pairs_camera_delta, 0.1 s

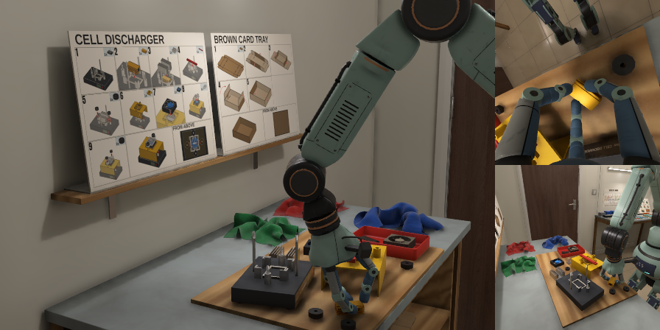R 196 248 1110, 38 91 19, -93 38 4, 24, tips 0 -17 145, 21 9 146, -19 8 146. Base. Camera 495, -1 -98 -20

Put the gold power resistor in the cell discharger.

position x=+0 y=+0 z=+0 grip=-17 thumb thumb_x=+0 thumb_y=+3 thumb_z=-1 index index_x=-11 index_y=-4 index_z=-4 middle middle_x=+11 middle_y=-4 middle_z=-4
